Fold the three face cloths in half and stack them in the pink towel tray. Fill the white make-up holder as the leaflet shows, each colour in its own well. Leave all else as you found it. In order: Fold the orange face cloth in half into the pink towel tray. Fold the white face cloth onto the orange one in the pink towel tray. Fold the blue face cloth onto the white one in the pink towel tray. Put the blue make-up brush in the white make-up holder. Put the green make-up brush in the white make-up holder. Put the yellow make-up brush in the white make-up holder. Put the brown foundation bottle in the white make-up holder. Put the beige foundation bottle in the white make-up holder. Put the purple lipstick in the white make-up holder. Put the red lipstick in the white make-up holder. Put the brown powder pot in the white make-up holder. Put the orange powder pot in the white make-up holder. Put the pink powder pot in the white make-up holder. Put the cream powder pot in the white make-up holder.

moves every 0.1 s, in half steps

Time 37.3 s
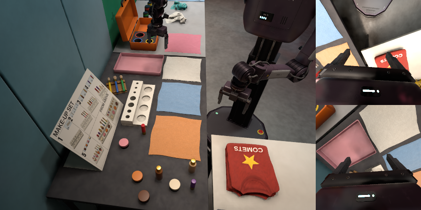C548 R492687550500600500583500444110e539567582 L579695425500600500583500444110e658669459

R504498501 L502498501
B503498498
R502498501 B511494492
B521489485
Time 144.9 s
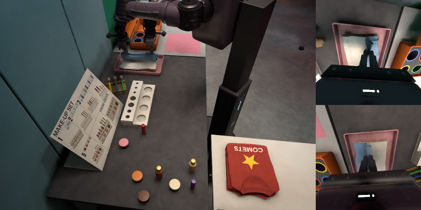C548 R481712563500600500487500401005e542609589 L437714568502599516513483598007e460605496

R501516479 L501514479
R502516477 L501514479
R501516479 L501512479502500501500
R501516479 L499512480
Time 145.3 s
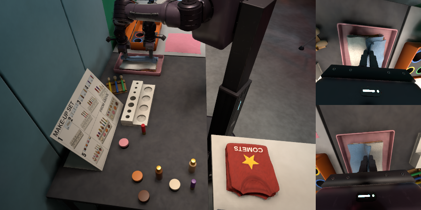C548 R480716558500600500487500401005e540612585 L437717564502598517513482598007e458606492

R501516479 L501514481502500501500e496522488
R501518479e490510479 L501514481e498522487
R501518479 L499514480502500501500e497516490
R501516481 L498514482e500506494
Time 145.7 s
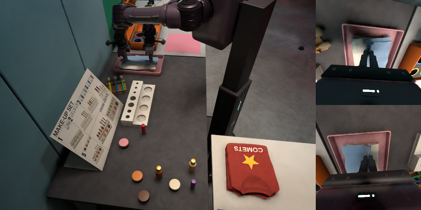C548 R480720553500600500487500401005e538614581 L436721560502598519513481597007e456609488

R502518482 L501516481502500501500e499510496
R501516485 L503512486
R501516485 L501514485
R502514488 L500512487
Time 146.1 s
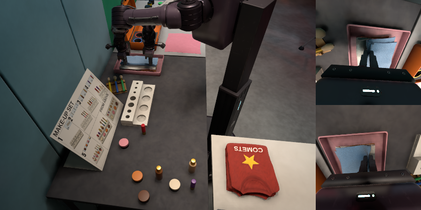C548 R479724549500600500487500401005e537617577 L436725556502598520513480597007e456610486

R502514488 L502512490
R502512488 L503510491503500499500
R503510492 L501508492
R504506495 L502504494
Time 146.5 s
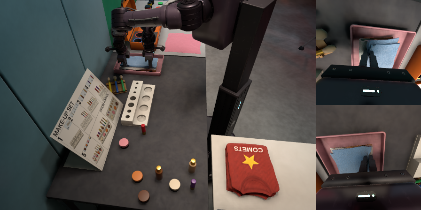C548 R479727547500600500487500401005e536619575 L436727554503598521512479597007e456612484

R503504497 L503502497
hold
hold
hold
L501498498
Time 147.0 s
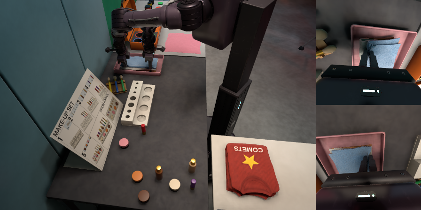C548 R479728547500600500487500401005e536620574 L436728554503598521512479597007e456612484

L501498496
R504498499 L501498492
L502496490
L501496492
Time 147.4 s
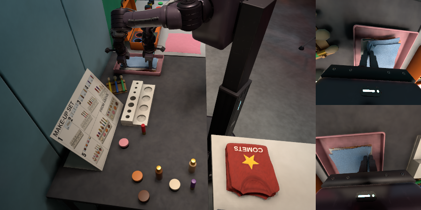C548 R479728547500600500487500401005e536620574 L435728552503598521512479597007e455612483

R504498499500500500507 L500498494499500502506
L502498494
L503498497500500500500
L503498499
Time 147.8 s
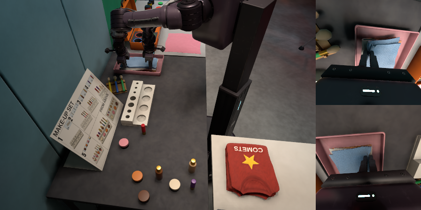C548 R479728547500600500487500401012e536620574 L435728552503598520512479597013e455611482

hold
hold
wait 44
R502500501499500502509 L503498499500500500509
hold
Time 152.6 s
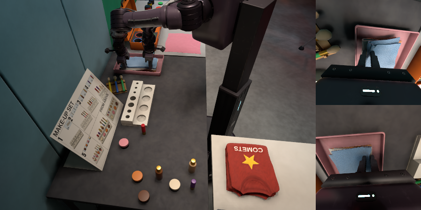C548 R479728547500600500487500401012e537620575 L435728551503598521513479597013e455611482

hold
R504498499
hold
hold
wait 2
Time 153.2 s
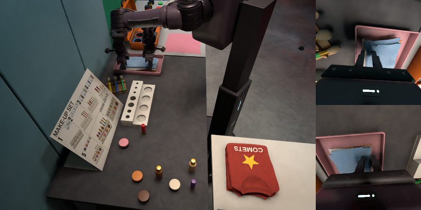C548 R479728547500600500487500401021e537620575 L435728551503598521512479597022e455611482

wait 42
R502498501500500500505 L502496501500500500504
R503492499 L503492499
R504486499 L503486497
R504480499 L502480494
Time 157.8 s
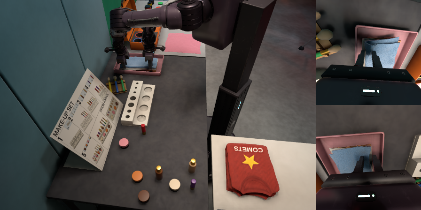C548 R479726547500600500487500401026e537619575 L435726551503598521512479597026e455610481

R503474499 L503474492
R503466499 L505468493
R504462499 L503462492
R508460501 L505460493
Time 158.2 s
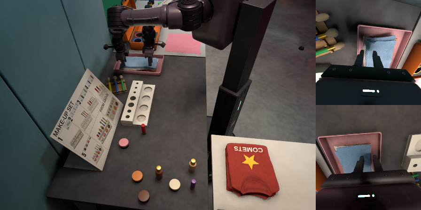C548 R479719546500600500487500401026e537616578 L435719550503598521512479597026e453606478

R508462503 L506460496
R508472503 L507470498
R504482501e497486501 L505482498
R504490501 L503490499
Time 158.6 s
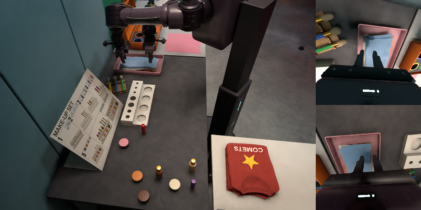C548 R480713547500600500487500401026e537612581 L436713549503598521512479597026e452603475

hold
hold
R504500499
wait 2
R506494502500498500500 L506492496499498502500
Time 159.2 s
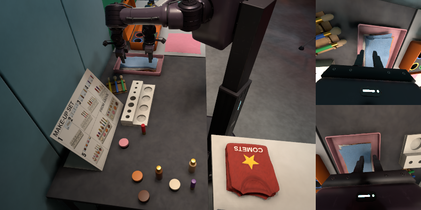C548 R480713547500600500487500401026e537611581 L436713549503598521512479597026e452603475

R508488507500492500500 L510484491497494501508
R511478517500486500500 L517470483496486501500e496482492
R516470525502482501500 L525460473494480498500
R524472532502476501500 L535462457492476497500
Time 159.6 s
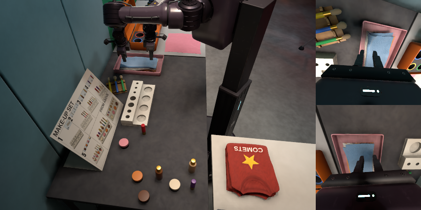C548 R482709550500600500497500400026e539607585 L439707545501598518503482598030e452599470

R531478539500470500500 L542470443492474499500
R535482545500470500500 L547480436492474499500
R536486547500470500500 L551486431492474499505
R536490547501470498500 L551490429492476497500
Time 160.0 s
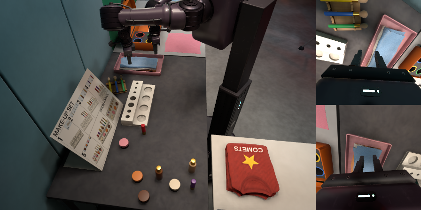C548 R488705560499600500520500402026e545602594 L449703531499599512483488598039e451597458

R536490547501472498500e526474529 L551490429492476497505e506492455
R534488546500472500500 L551490429492476499500
R534488546500472500500 L551488429492476499500
R536490547500472500500 L552490432492474497500
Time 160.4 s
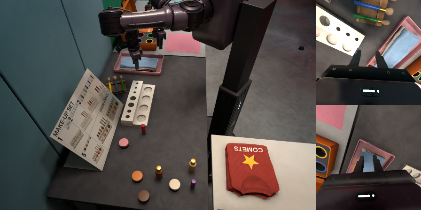C548 R496703570500600501541500409026e552597602 L460701515498600506464493593044e453596446

R535490545500472500500 L550490433492476497500
R531490539500474500500 L543490439492480499500
R526492533500480500500 L537492450492482499500
R519494524500486500500 L528496465494488498500
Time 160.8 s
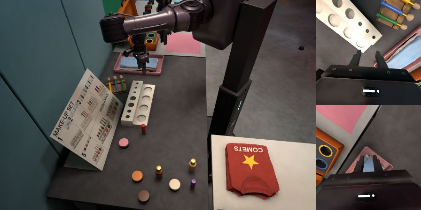C548 R502701579500600500558500418026e559593607 L469699502499600501449499586044e456597437

R512496515500492500500 L516496480498494499500e503496492
L508498490
L505498498500498500500
hold
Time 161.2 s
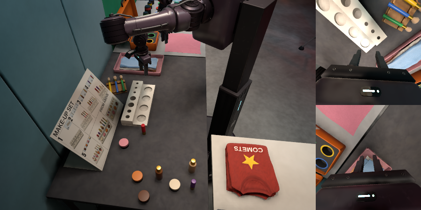C548 R503701581500600500561500421026e561592608 L471699499499600500446499584044e456596435

L502498501
hold
B500500505
B500500515
B501500526
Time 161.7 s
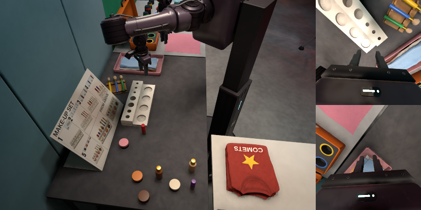C548 R502701580500600500562500422026e558592608 L471698497499600500444500583044e458596433

B501500536
B501500545
B500500553
B501500560
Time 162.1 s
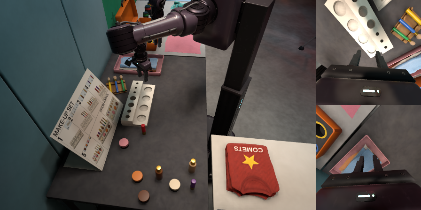C548 R490701569500600500572500431026e543592604 L471699483499600500434500575044e466596417

R504498499 B501500566
B501499571
B501499574
B501500576
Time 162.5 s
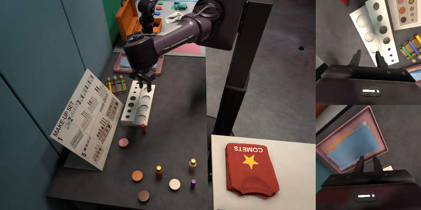C548 R475701549500600500585500448026e519592595 L475699461499600500419500559044e485596396

B501500578
B501500577
B501500574
B501500569
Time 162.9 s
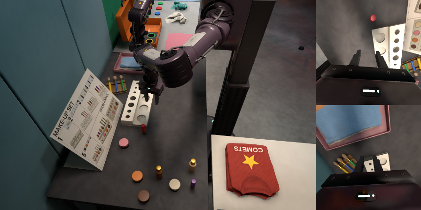C548 R465701523500600500595500470026e496592578 L485699438499600500407500538044e510596377

B501500565
B501500559
B501499550
B501499542
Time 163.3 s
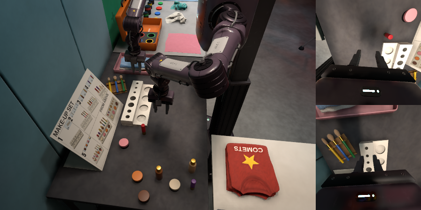C548 R461701502500600500599500488026e481592562 L496699422499600500402499520044e532596367

B501500533
B500500523
B500500512
hold
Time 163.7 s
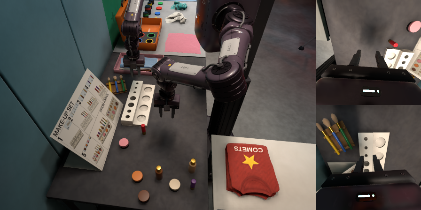C548 R460701494500600500600500495026e476592555 L502699416499600500401500513044e542596364

hold
hold
hold
hold
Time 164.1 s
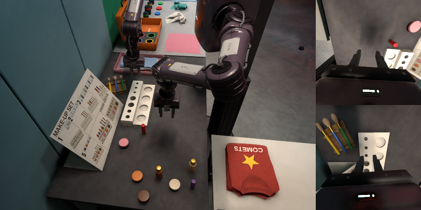C548 R460701494500600500600500495026e476592555 L502698417500600500401500513044e542596364

R495500507497498501500
R487504512493496502500
R475510523489494502500
R462514533482492502500
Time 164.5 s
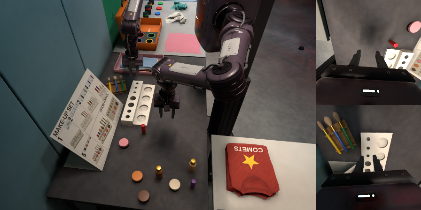C548 R457702496499600496600501498026e477593560 L502699416500600500401500513044e542596364

R451516542477488504500
R443518545475486506500
R441520546473486505500
R438520548471486504500
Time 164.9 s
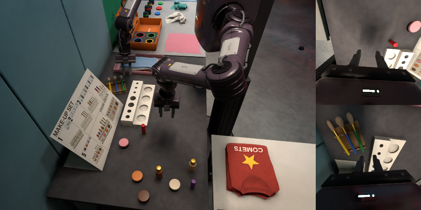C548 R444706505497597477600505508026e481596574 L502698417500600500401500513044e542596364

R440520548473484505500
R440520548473484505500e516536527
R444522542473486505500
R452526533473486505500
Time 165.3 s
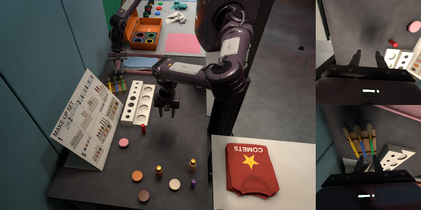C548 R430712516498590456598510518026e484604581 L502698417499600500401500513044e542596364

R467528516479490505500
R482530498486494503500
R493532485489494502500
R499532478490496503500
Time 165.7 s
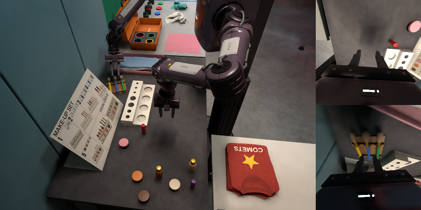C548 R425719516500583445596515523026e484612577 L502698417500600500401500513044e542596364

R502528482493498502500
R503520486495498502500
R502514490
R503508492498500499500
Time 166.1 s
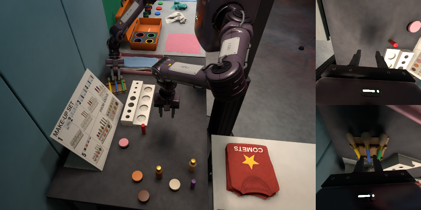C548 R425724513500581441595517524026e483617574 L502698417500600500401500513044e542596364

hold
hold
hold
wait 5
R503500499499498502496
